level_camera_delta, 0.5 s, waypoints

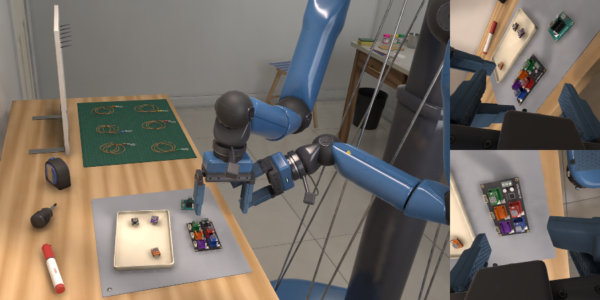R 36 577 835, -5 100 -7, 97 6 25, 94. L 80 580 901, -87 44 -24, 31 85 43, 93. Camera 1461, 4 46 89, 100 -8 0

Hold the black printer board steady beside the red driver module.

done
